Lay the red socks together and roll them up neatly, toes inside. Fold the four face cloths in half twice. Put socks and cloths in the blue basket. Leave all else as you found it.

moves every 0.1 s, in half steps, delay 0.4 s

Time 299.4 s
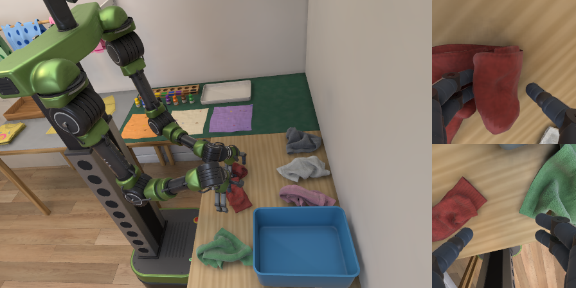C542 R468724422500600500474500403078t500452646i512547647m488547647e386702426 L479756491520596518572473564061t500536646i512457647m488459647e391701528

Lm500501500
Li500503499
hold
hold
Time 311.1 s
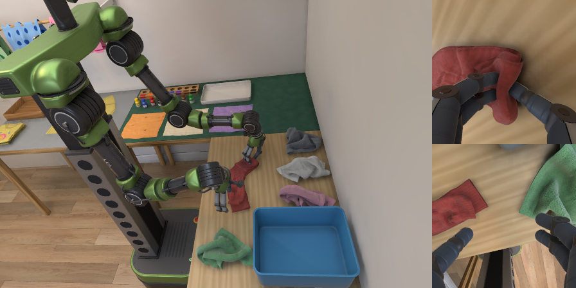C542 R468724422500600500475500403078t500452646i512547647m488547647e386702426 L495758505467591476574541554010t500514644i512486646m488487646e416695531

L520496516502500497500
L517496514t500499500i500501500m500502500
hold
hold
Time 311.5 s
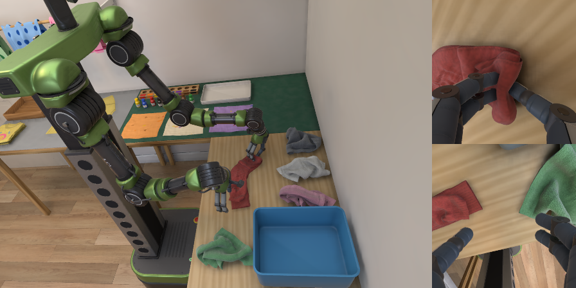C542 R468724422500600500475500403078t500452646i512547647m488547647e386702426 L500758509469592477574539555010t500514644i512487646m488487646e420693531

L500498503t500498500i500502500
hold
Lm500502500
Lt500498499
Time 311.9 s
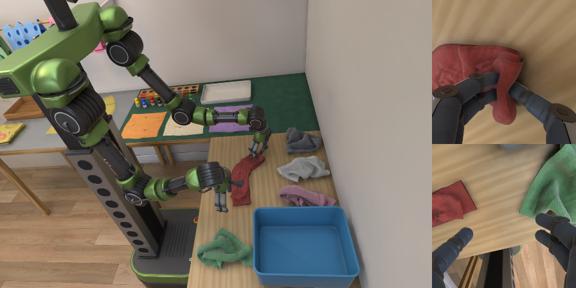C542 R468724422500600500474500403078t500452646i512547647m488547647e386702426 L503758511470593478575538555009t500513644i512487646m488488646e422692531

L496492499505498493500i500502499
L495484497510498485500t500498499m500502499
L493480495515496479500
L492480494517496475500i500502500
L492480494520496475500
L492480494520496475500
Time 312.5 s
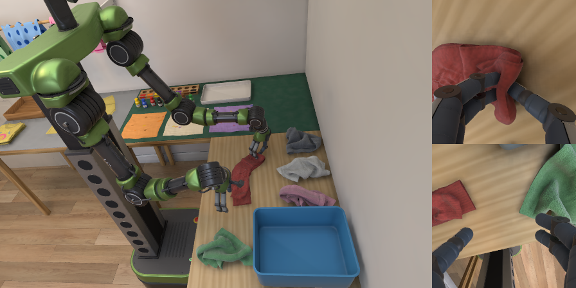C542 R468724422500600500475500403078t500452646i512547647m488547647e386702426 L503757511472594479575535556006t500512644i512488646m488489646e422692531

L490480493520496475500
L490480490520494475500
L485480487523494474500
L483478486523492474500
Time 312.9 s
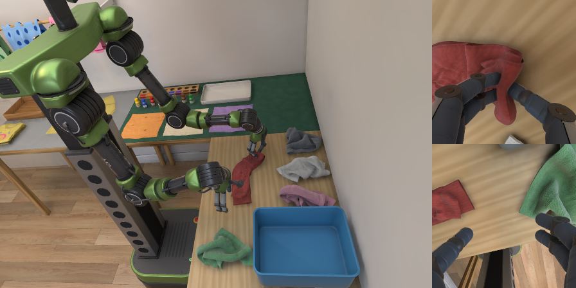C542 R467724422500600500474500403078t500452646i512547647m488547647e386702426 L502754510486598489578518561006t500512644i512489646m488489646e414695530

L480480484523492474500
L479482481523494474500
L478486480523494474500
L476490478523494474500
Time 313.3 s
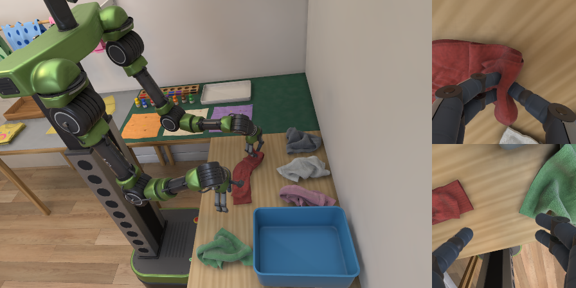C542 R468724422500600500475500403078t500452646i512547647m488547647e386702426 L501750509501600502577498564006t500512644i512489646m488489646e407698529

L474496477523492474500
L476500476524490476500
L474506475525490474500
L472510473525490474500
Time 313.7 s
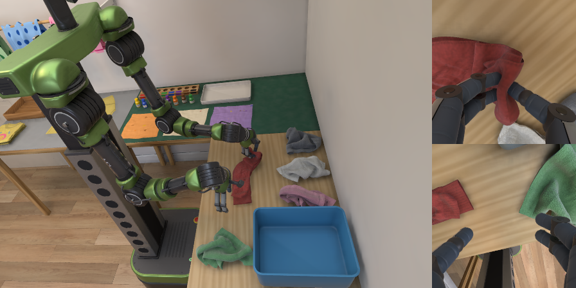C542 R468724422500600500475500403078t500452646i512547647m488547647e386702426 L498747506517597516572477566006t500512644i512489646m488489646e401699528

L471512472525492474500
L472512473526490477500
L476514476525492478500
L479514478521492480500
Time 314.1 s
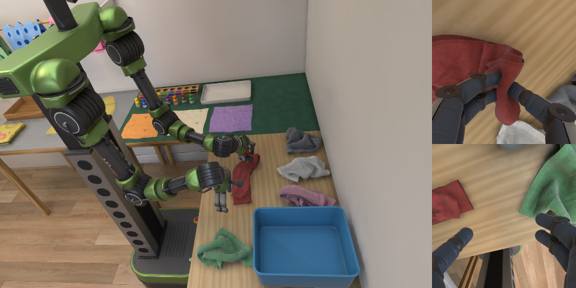C542 R468724422500600500475500403078t500452646i512547647m488547647e386702426 L494748502530590531563457564006t500512644i512489646m488489646e398700526

L479516481520494482500
L481518482519494484500
L481522485519494484500
L484522484517494485500
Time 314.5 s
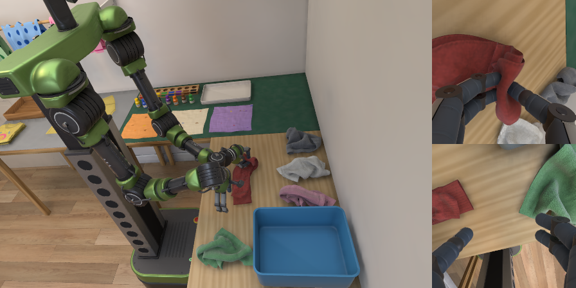C542 R468724422500600500475500403078t500452646i512547647m488547647e386702426 L490750497540579546552439559006t500512644i512489646m488489646e398699521

L488516489512496489500
hold
hold
hold
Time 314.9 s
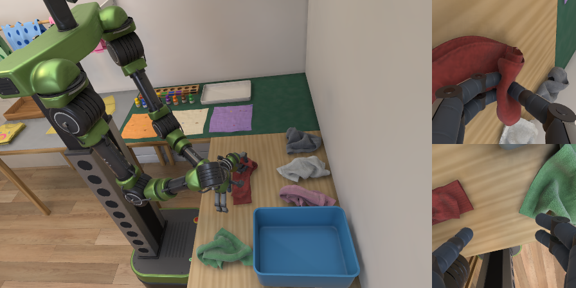C542 R468724422500600500475500403078t500452646i512547647m488547647e386702426 L487753494546569556543427553006t500512644i512489646m488489646e400697515

L496498502500500500500
hold
L497496500499500502500t500502500i500498500m500498500
L497494498495498504500t500510501i500490501m500490501
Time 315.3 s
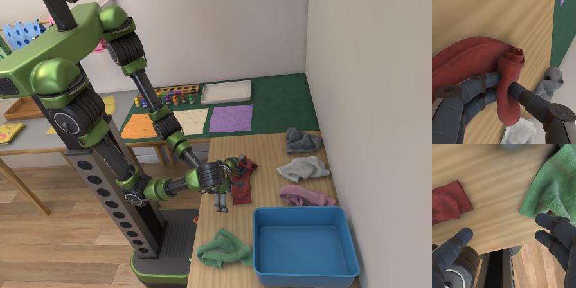C542 R468724422500600500475500403078t500452646i512547647m488547647e386702426 L486755493548564560540424551006t500512644i512489646m488489646e403695511

L497494498491498506500t500516501i500484501m500484501
L497494498490498508500t500515501i500485500m500484500
L495496497489498509500i500490500m500490500
L495494497485498511500m500495500
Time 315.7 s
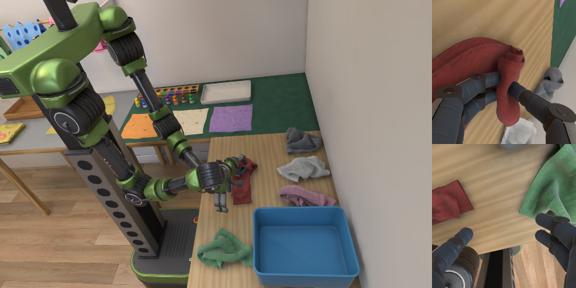C542 R468724422500600500474500403078t500452646i512547647m488547647e386702426 L486754493547565560540424551008t500513644i512488646m488488646e402695511

L495496497480498515500
L495496497477498516500
L494496498479498517500
L495496497479498517500
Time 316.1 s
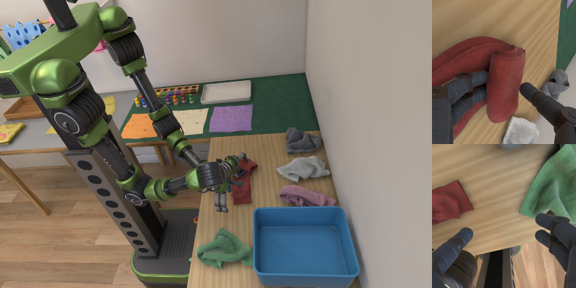C542 R468724422500600500475500403078t500452646i512547647m488547647e386702426 L485754492543571556543429556039t500529645i512472647m488472646e402696512

L495496497479498517500
L495500497477498516500
L494502498476498517500
L494504498476498517500
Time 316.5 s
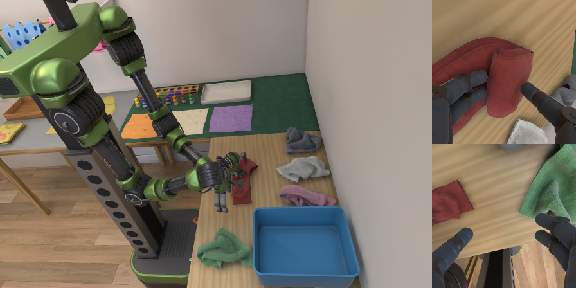C542 R468724422500600500475500403078t500452646i512547647m488547647e386702426 L484754491535581547549442565041t500530645i512471647m488471647e400697516

L497504498476498517500
L497504498476500517500
L497504498476498517500
L497502500476498517500
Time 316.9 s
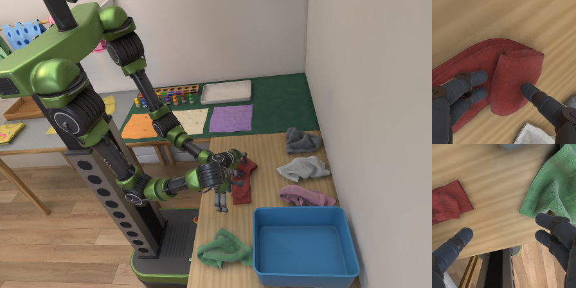C542 R468724422500600500475501403078t500452646i512547647m488547647e386702426 L484754490526590535553457573041t500530645i512471647m488471647e400698518

L497500500482498512500
hold
L499500502496500502500
L499500502
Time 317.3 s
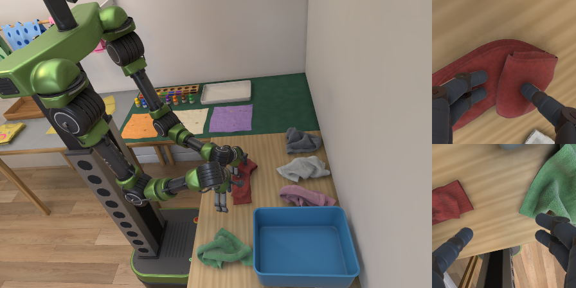C542 R468724422500600500475500403078t500452646i512547647m488547647e386702426 L483755489516596522556473578041t500530645i512471647m488471647e400698520

hold
hold
hold
hold
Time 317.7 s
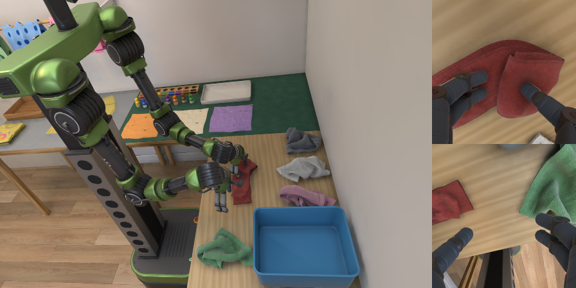C542 R468724422500600500475500403078t500452646i512547647m488547647e386702426 L483755489511598515557481580041t500530645i512471647m488471647e400699522

L499502502495500504500
L499504502491500506500
L500506503487500508500
L498504503486500510500
hold
L499498502
L499496502496500502500
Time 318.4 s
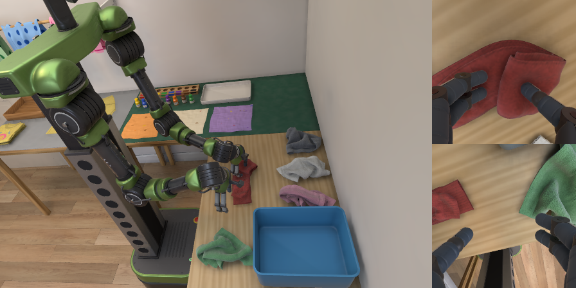C542 R468724422500600500475500403078t500452646i512547647m488547647e386702426 L483756489510599513557484580041t500530645i512471647m488471647e401699522

L499492502
L499490502
L499488502
L499484502499500502500
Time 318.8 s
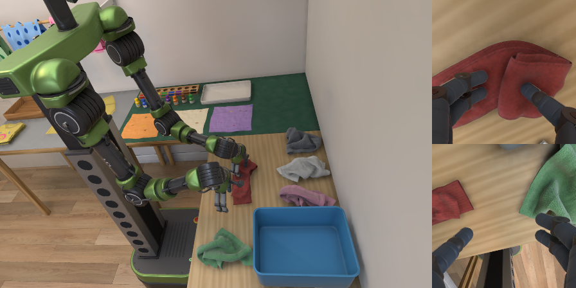C542 R468724422500600500475500403078t500452646i512547647m488547647e386702426 L483757489505600507558491581041t500530645i512471647m488471647e401699523

L499482502
L499478502497500500500
L499476502
L497474500
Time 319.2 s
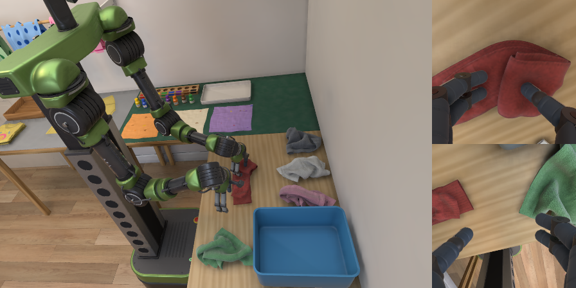C542 R468724422500600500474500403078t500452646i512547647m488547647e386702426 L483755489505600506558493581041t500530645i512471647m488471647e401699523

L497474500499500502500
L497480500
L499488502
hold
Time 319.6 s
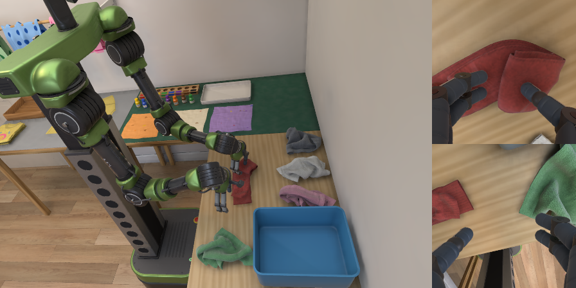C542 R468724422500600500475500403078t500452646i512547647m488547647e386702426 L483752489504600505558494581041t500530645i512471647m488471647e401699524

hold
R501498506 L498480506
R502498511t500504500i500496500m500497500 L498462513
R506498516t500502500i500498500m500498500 L501450520
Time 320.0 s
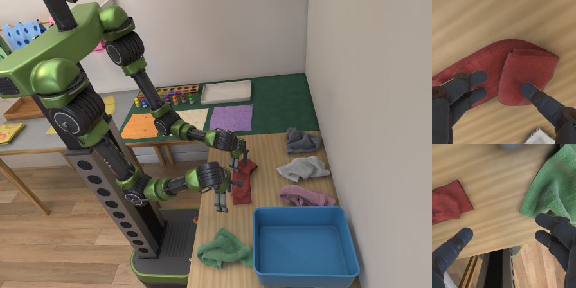C542 R468724422500600500475500403078t500452646i512547647m488547647e386702426 L483748489503600504558495581041t500530645i512471647m488471647e401699523

R506498519t500507500i500494500m500494500 L500450524
R507498522t500500499i500499500m500499500 L501454527
R507498525t500506500i500495500m500495500 L501458530t500501500i500499500
R506500526t500499500i500501500m500500499 L502462533
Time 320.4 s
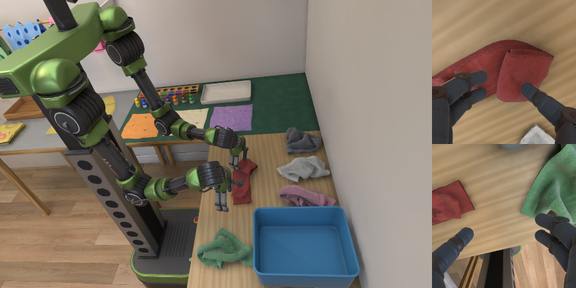C542 R468724423500600500475500403075t500454646i512545647m488546647e386702426 L483745490503600504558495581041t500530645i512471647m488471647e401699524

R508500527t500501500i500499500m500499500 L499466536500502500500m500499500
R509498528496504502500t500499500i500501500 L501468540
R512498532492508504500i500499500m500499500 L502470543499502502500
R512500535488512506500 L502470546
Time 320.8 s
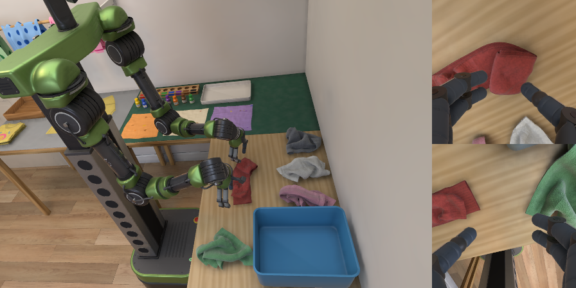C542 R470724427500600500475500403067t500458646i512542647m488542647e387702427 L483737495503600504558495581042t500530645i512471647m488471647e401699525

R513500538488512506500t500501500 L502470550t500501500i500499500m500499500
R513502541488512506500t500505500i500497500m500497500 L503472556
R512502545488512506500t500502500i500498500m500498500 L503472558500502500500
R513504548488512506500t500506500i500495500m500495500 L504472561497502500500
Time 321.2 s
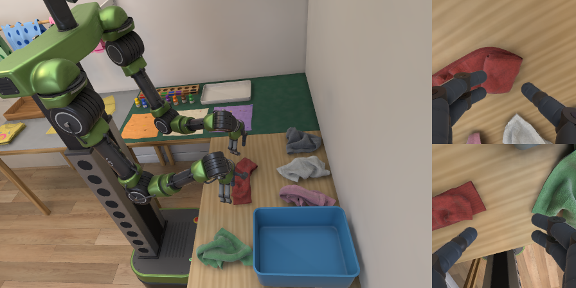C542 R471724432498600497472497404067t500457646i512542647m488542647e388701428 L484731502503600504559495581043t500531645i512471647m488471647e400700527

R515504549489512505500t500501500i500499500m500499500 L503474563i500499500m500499500
R515506552489512505500i500499500m500499500 L504474568
R516506555489512505500i500499500 L504474571500502500500t500501500
R516506557488512506500m500499500 L505476574
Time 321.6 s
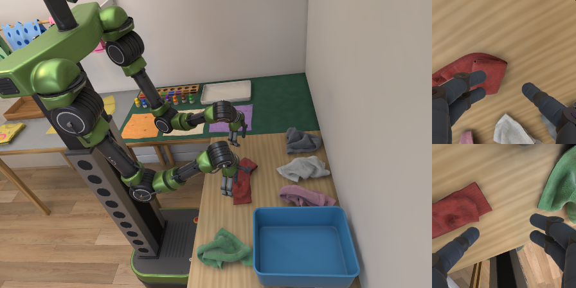C542 R474725439493599490465488407062t500460646i512540647m488540646e391701430 L485726511502600503559496580044t500531645i512470647m488470647e400700530

R518506559487512505500t500501500 L504478578
R517508563488512506500t500505500i500497500m500497500 L504478581499500502500
R518510566488512506500t500502500i500498500m500498500 L504480586t500501500i500499500m500499500
R519510567488512506500t500505499i500496499m500496499 L506480589500502500500
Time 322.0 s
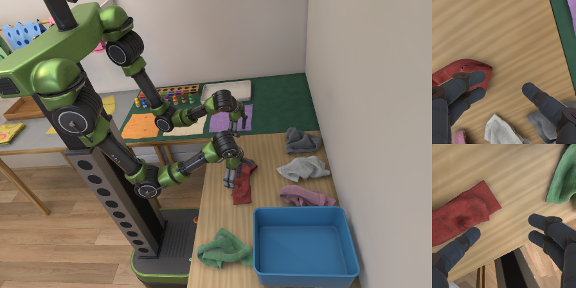C542 R477726448489598484459481411059t500462646i512538647m488538646e395700433 L486722523502600502560497580045t500532645i512469647m488469647e399701533

R520512570488510506500t500501500i500499500m500499500 L506482592500502500500
R520512573489510505500t500499500m500499500 L507484595i500499500m500499500
R521512575489512505500t500500501i500499500 L505484598
R522512576489512505500t500499500i500499500m500499500 L507486602500502500500
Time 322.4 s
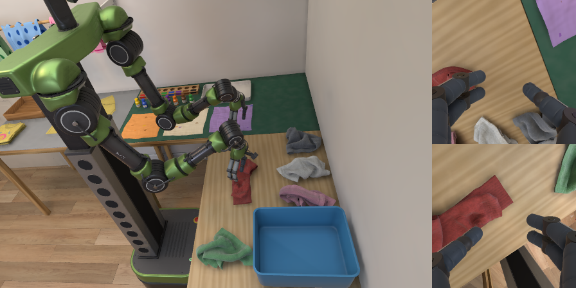C542 R480728458483596477453472416054t500464646i512536647m488536646e401698437 L487718537501600501560499580046t500532645i512469647m488469647e399701536

R523512579489512505500t500501500m500500501 L507488605t500501500i500499500m500499500
R523514582488512506500t500504499i500497500m500497500 L508490608500502500500
R524514585488512506500t500502500i500498500 L507492612m500499500
R524514585489512505500t500506499i500496499m500496499 L508492615500502500500t500501500
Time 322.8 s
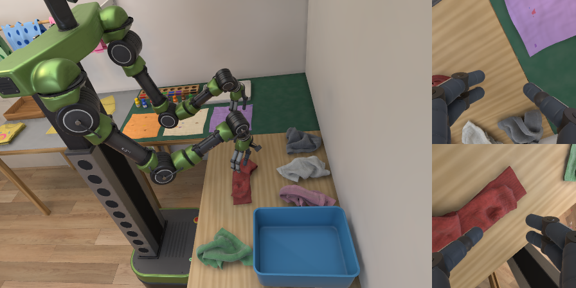C542 R484730471478593472449464422052t500465646i512535647m488535646e408694444 L488716554501600501561499579047t500533645i512468647m488468647e400701540

R524516588489512505500t500501500i500498500m500498500 L507494612
R525516590489512505500t500504500i500497500m500497500 L504496578500500500500
R524516588489512505500t500498501i500500501m500500501 L500498539
R517510560
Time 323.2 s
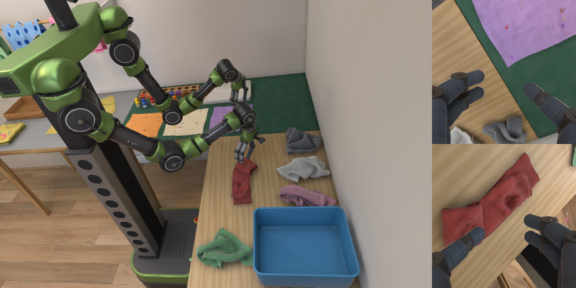C542 R488733486471590467445456429048t500468645i512532647m488532646e416688453 L490715574501600500562500579049t500534645i512468647m488468647e403700545

Rt500498500i500501500m500501500
R498500506
L496496495
hold
